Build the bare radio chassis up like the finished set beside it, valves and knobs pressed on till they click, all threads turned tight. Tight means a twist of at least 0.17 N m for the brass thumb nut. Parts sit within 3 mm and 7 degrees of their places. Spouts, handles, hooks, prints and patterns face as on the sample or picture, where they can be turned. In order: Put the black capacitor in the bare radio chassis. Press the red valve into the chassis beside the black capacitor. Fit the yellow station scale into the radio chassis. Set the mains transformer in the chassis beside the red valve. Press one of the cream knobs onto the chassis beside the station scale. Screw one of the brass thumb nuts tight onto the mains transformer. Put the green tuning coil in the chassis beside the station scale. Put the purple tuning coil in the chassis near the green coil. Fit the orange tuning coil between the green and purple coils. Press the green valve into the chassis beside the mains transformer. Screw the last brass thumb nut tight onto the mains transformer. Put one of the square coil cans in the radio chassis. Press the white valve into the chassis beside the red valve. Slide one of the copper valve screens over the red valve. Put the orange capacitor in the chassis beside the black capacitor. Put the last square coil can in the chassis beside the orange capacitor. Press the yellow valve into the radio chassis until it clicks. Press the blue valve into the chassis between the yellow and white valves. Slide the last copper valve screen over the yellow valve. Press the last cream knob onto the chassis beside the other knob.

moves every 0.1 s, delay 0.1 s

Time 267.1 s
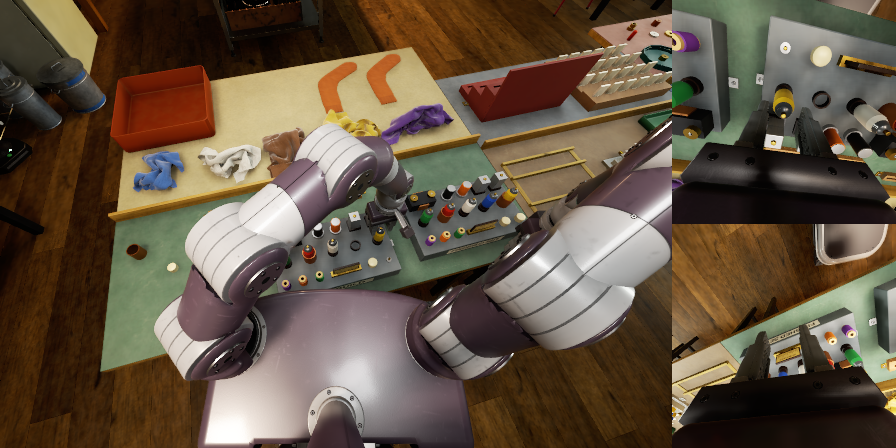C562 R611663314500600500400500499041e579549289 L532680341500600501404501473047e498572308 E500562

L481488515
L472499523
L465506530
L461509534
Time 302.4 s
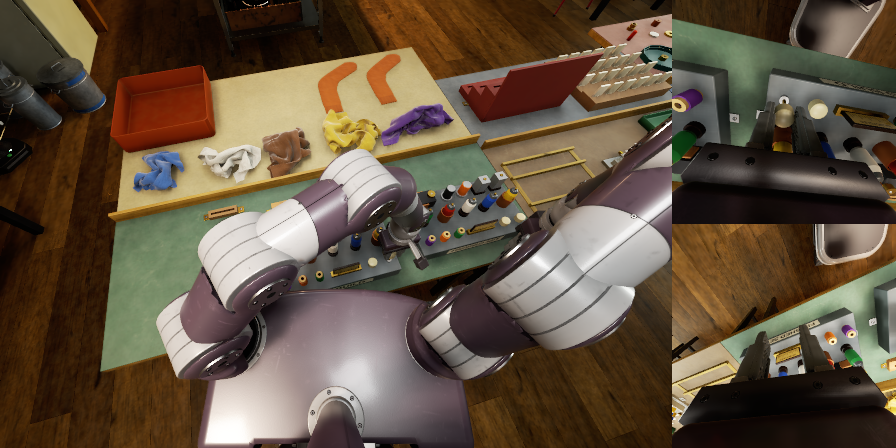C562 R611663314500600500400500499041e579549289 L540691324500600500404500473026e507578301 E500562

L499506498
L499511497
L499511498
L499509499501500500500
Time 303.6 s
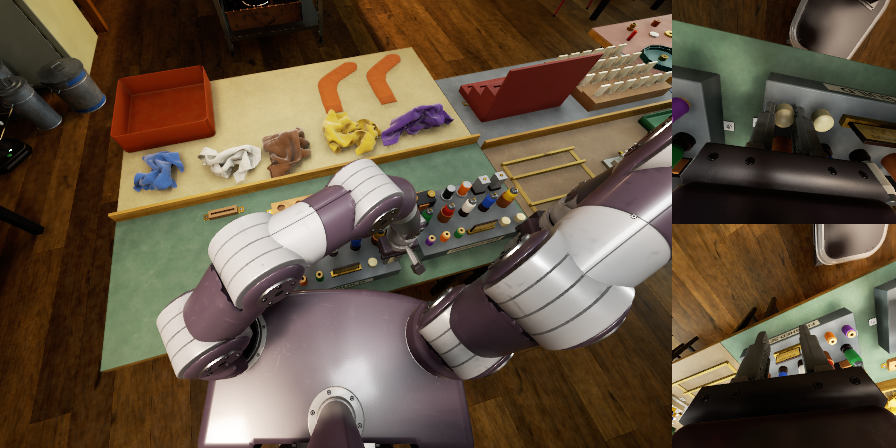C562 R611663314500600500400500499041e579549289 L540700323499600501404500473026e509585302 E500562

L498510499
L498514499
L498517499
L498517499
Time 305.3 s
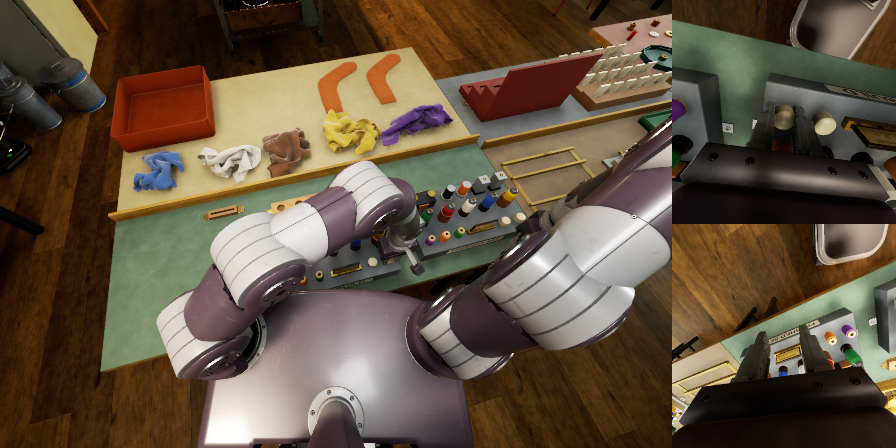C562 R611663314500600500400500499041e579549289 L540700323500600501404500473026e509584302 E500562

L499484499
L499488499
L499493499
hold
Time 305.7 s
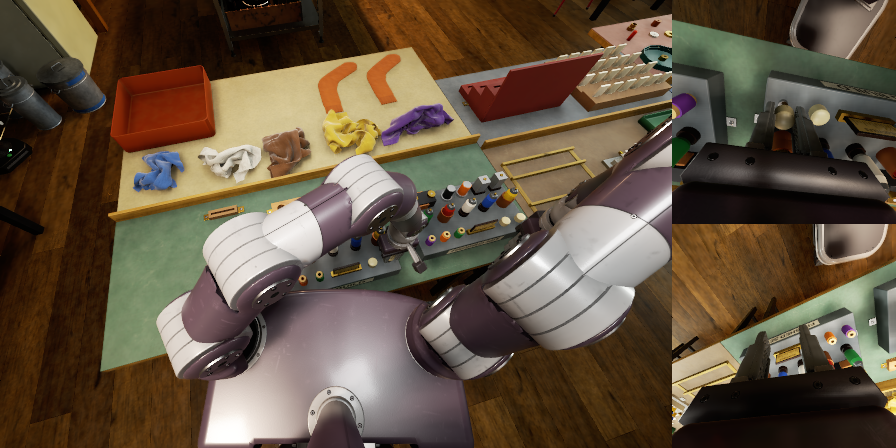C562 R611663314500600500400500499041e579549289 L540694323500600501404500473026e508580301 E500562

hold
L500505500
L501510500499500500500
L500511500
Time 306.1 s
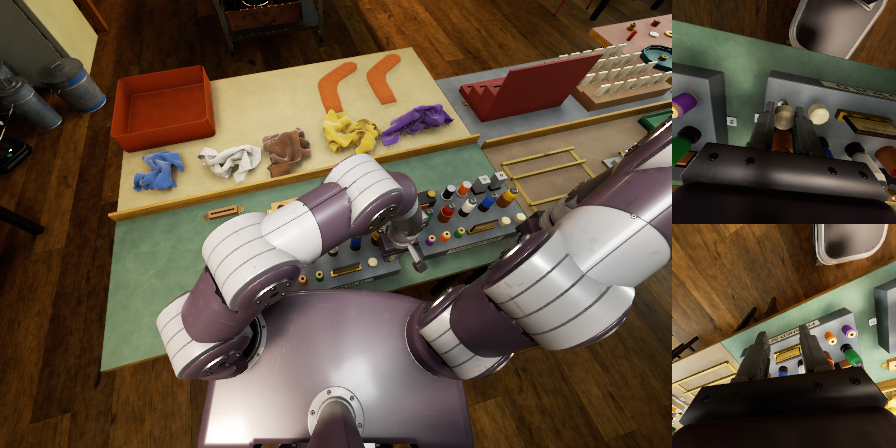C562 R611663314500600500400500499041e579549289 L540696323499600500404499473026e508583302 E500562

L499509500
hold
hold
L499499499
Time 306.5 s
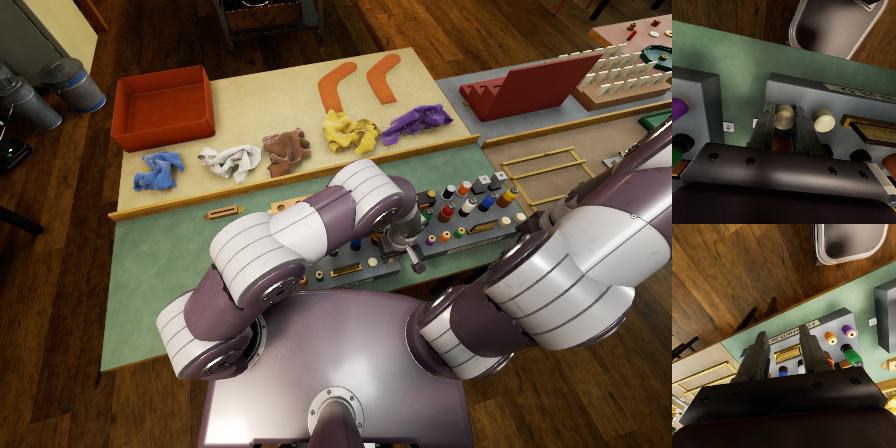C562 R611663314500600500400500499041e579549289 L540699324499600500404499473026e509585303 E500562

hold
L499500499
L499504499
L499508499
L499509499
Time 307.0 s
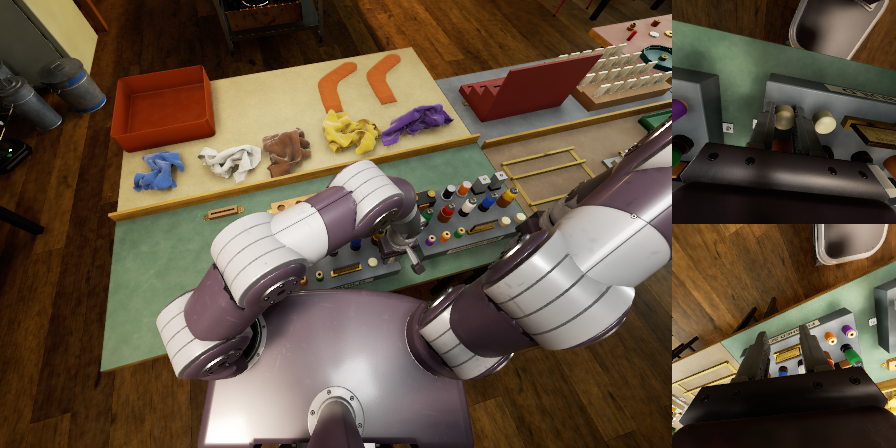C562 R611663314500600500400500499041e579549289 L540701324499600500404499473026e509586303 E500562

L499511499
L499515499
L499518499
L499518499
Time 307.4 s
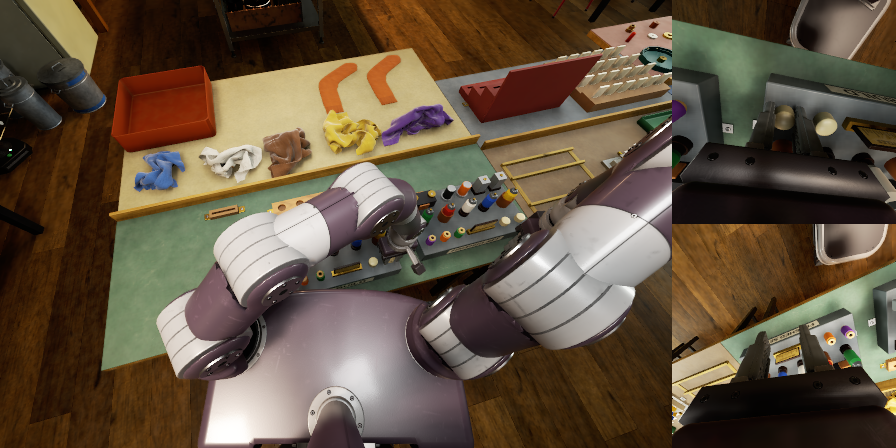C562 R611663315500600500400500499041e581549290 L541702325499600500404500473027e511587304 E500562

hold
hold
L499510500
L499506500
L499503500
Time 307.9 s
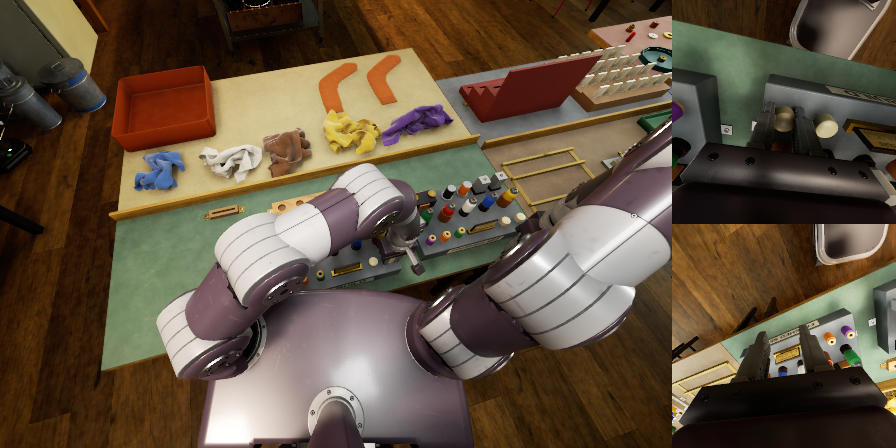C562 R611663315500600500400500499041e580549290 L541702324500600500404500473026e510587304 E500562

L499500500
L499499500
hold
hold
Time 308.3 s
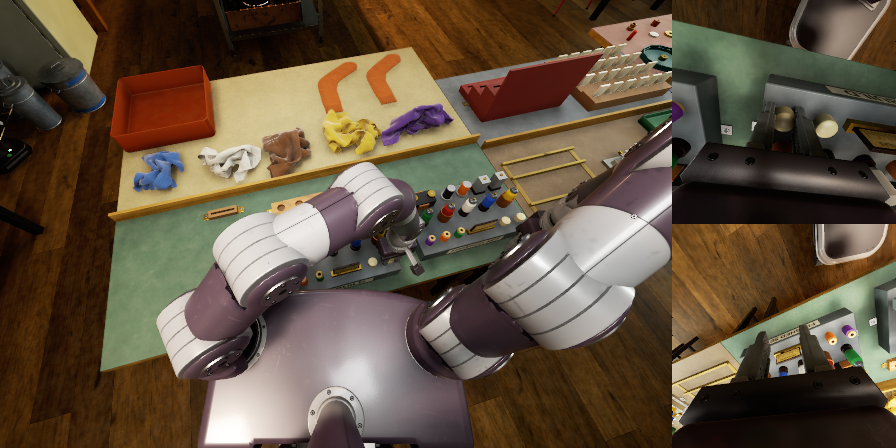C562 R611663314500600500400500499041e579549289 L540702324500600500404500473026e509586303 E500562

L500499500500500500511
hold
hold
hold
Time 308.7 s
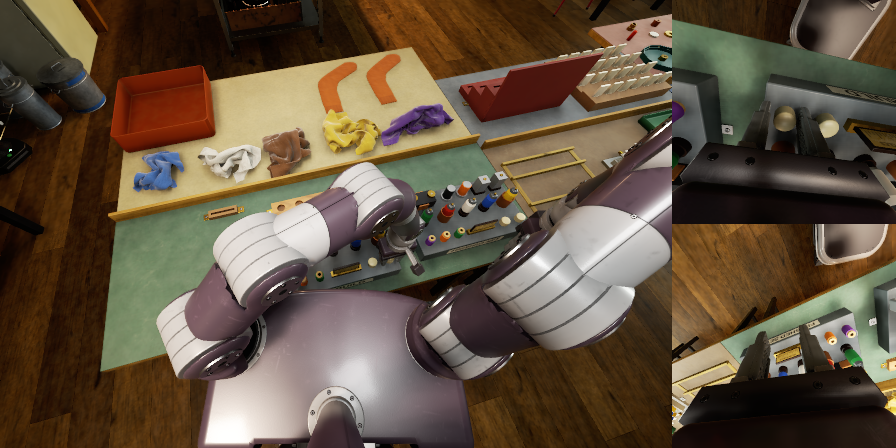C562 R611663314500600500400500499041e579549289 L540702324500600500404500473037e509587303 E500562

hold
hold
L498489499
L498477500
L494468505
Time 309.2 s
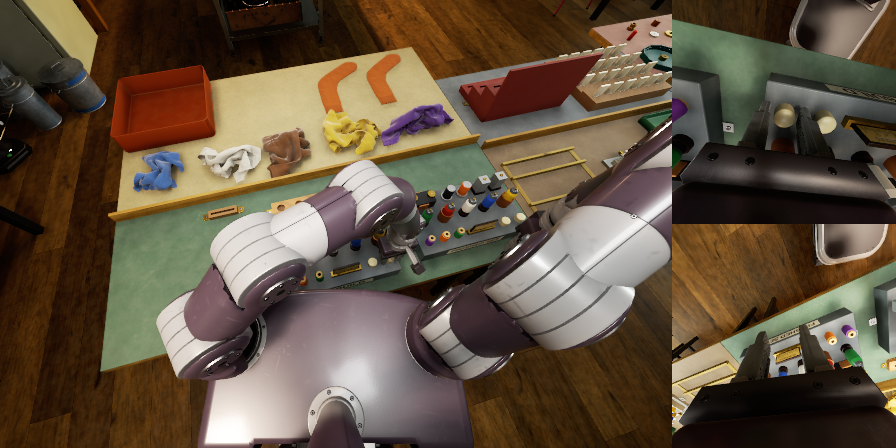C562 R611663314500600500400500499041e579549289 L540697324500600500404500473037e508583302 E500562

L487464510500501500523
L479464518
L471467524500501500500
L464474527500502501500
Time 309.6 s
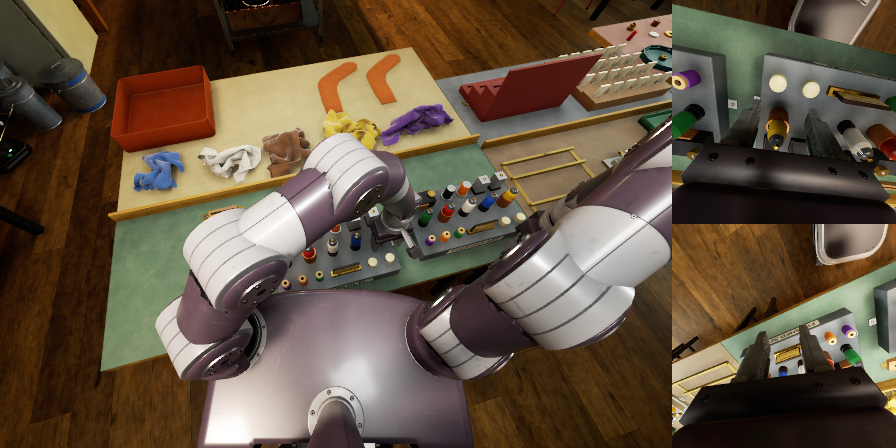C562 R611663314500600500400500499041e579549289 L532682331501600500403501474060e499570304 E500562

L459481528500502501500
L456487527500502501500
L453492526500502501500
L451495524500502500500
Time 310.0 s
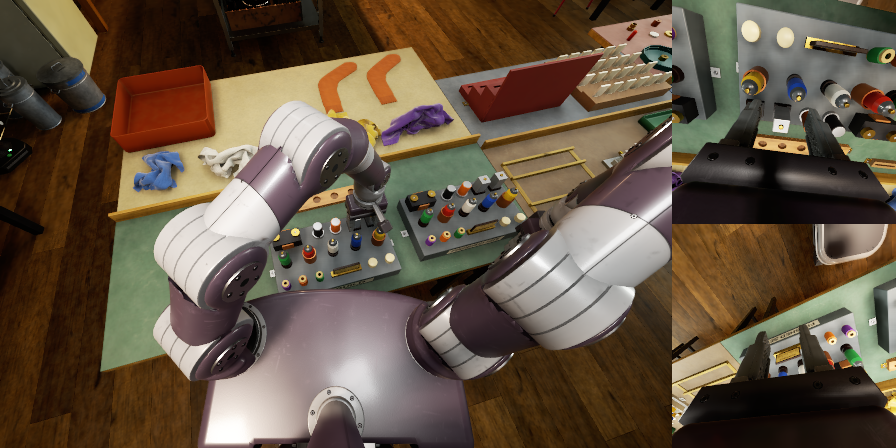C562 R611663314500600500400500499041e579549289 L513676343500600500403500478060e487565309 E500562

L450496521500502500500
L448495517500502501500
L447495514500502501500
L447495511500502501500
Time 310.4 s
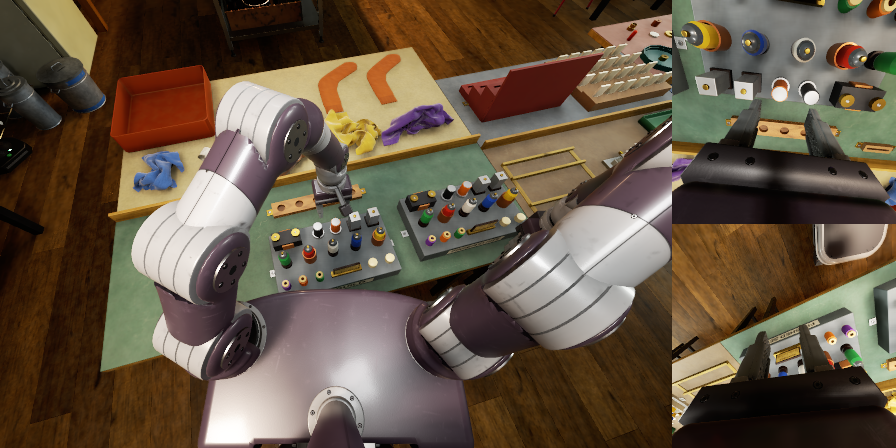C562 R611663314500600500400500499041e580549289 L492674351501600499402501481060e474562314 E500562

L446495508500502501500
L445495505501503501500
L445495503
L445495501500502501500
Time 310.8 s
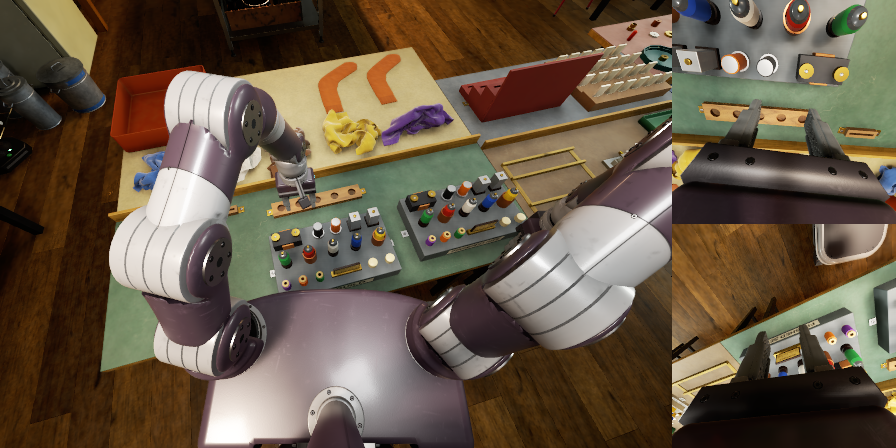C562 R611663314500600500400500499041e580549289 L469672355501600500401501484060e461559315 E500562

L445495497500503501500
L445495493500503501500
L446495490500502501500
L446495487500502501500
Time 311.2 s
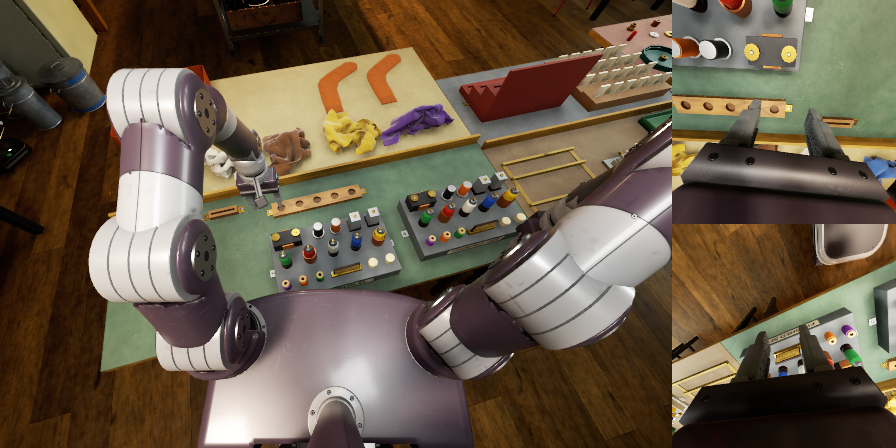C562 R611663314500600500400500499041e580549289 L446670352501600500401501488060e448556312 E500562

L447495483500502501500
L449495480500502501500
L451494477499503501500
L452494474499503501500
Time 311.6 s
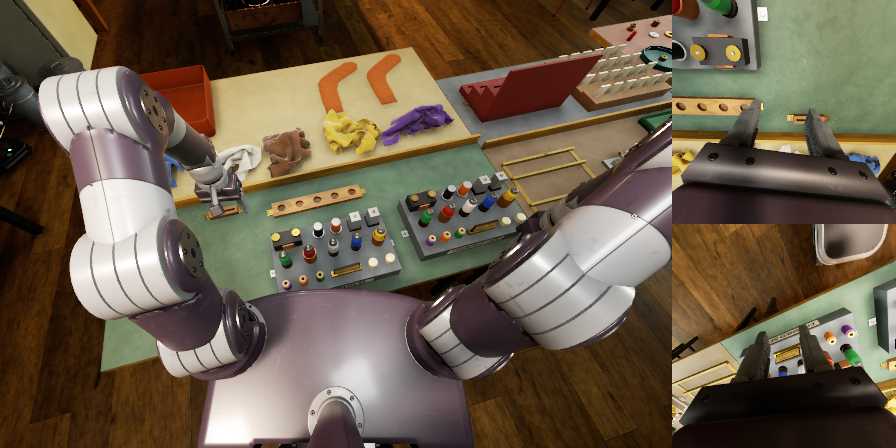C562 R611663314500600500400500499041e580549289 L424668345501600500400501492060e436554307 E500562

L453495471500502501500
L455495467500502501500
L458494465499503501500
L460494462499503501500
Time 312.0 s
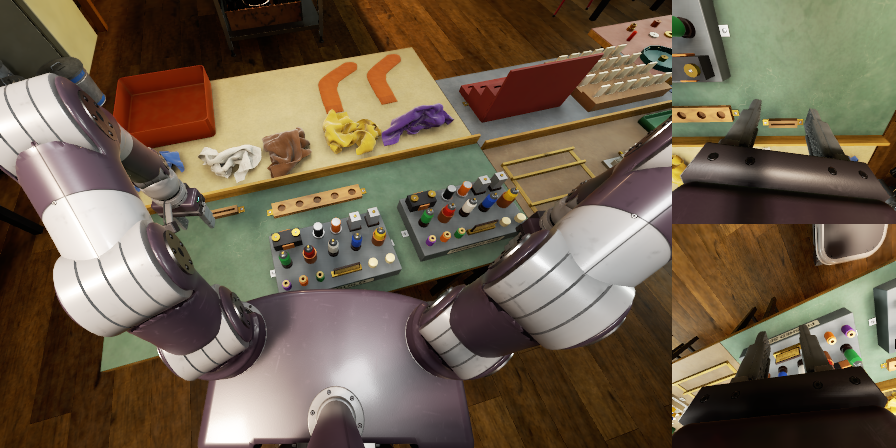C562 R611663314500600500400500499041e580549289 L405665331501600500400501496060e427552299 E500562

L463495461500502501500
L467495464500502501500
L472496468499502501500
L479497476
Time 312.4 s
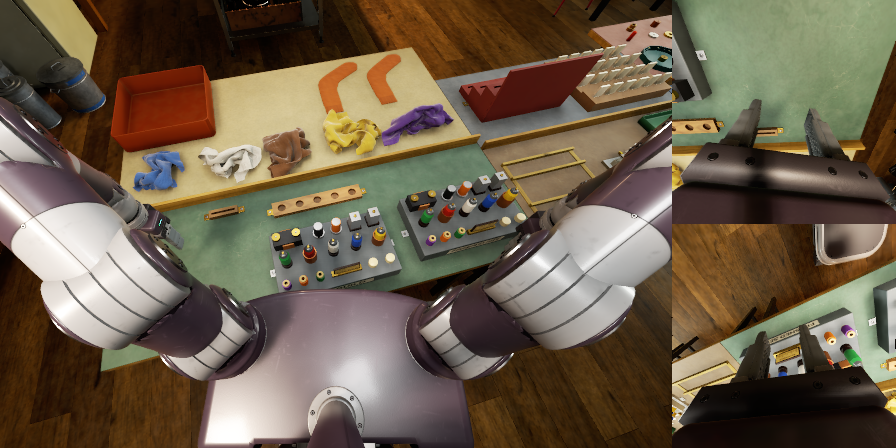C562 R611663314500600500400500499041e580549289 L391663317501600501400501499060e420550290 E500562

L486498484499501501500
L493498492
hold
hold
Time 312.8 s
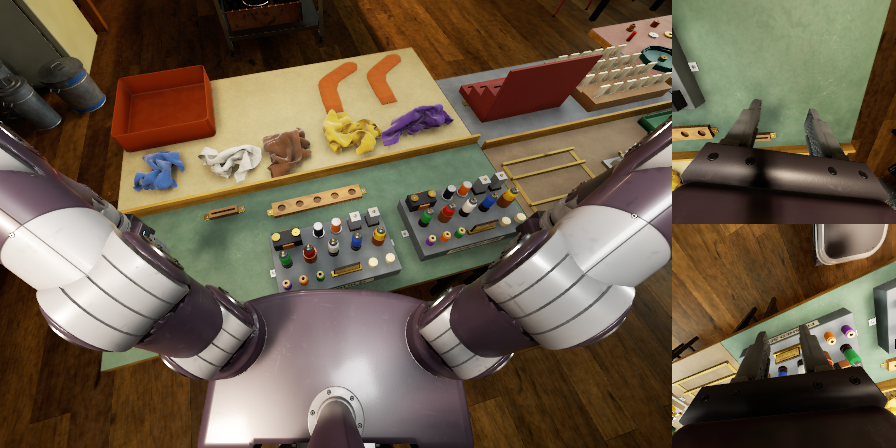C562 R611663314500600500400500499041e580549289 L388663313500600500400500500060e419550288 E500562

L500500499
hold
hold
hold
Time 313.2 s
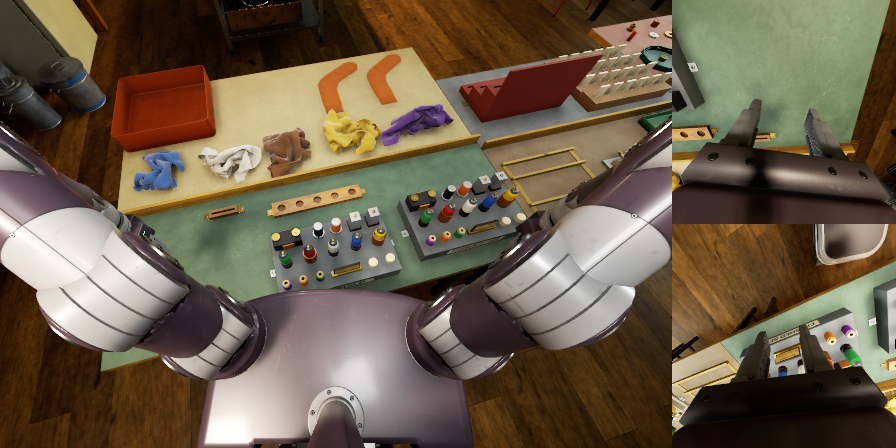C562 R611663314500600500400500499041e580549289 L388663312500600500400500500060e419550288 E500562

L500500500
hold
hold
hold
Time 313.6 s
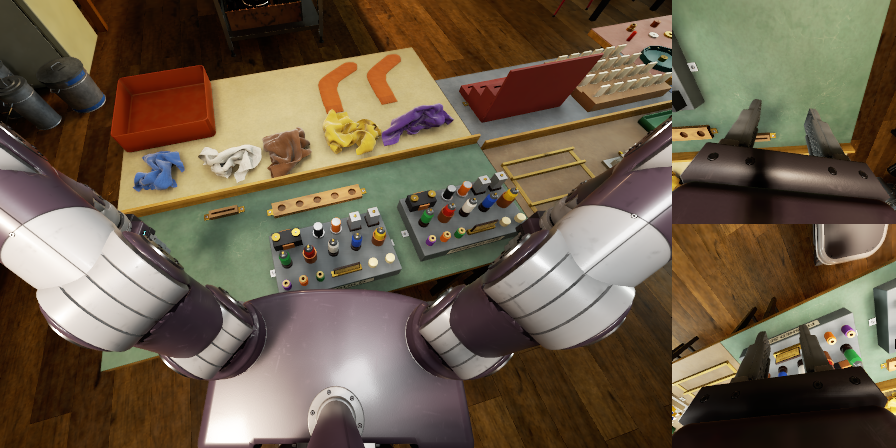C562 R611663314500600500400500499041e580549289 L388663313500600500400500500060e419550288 E500562

done
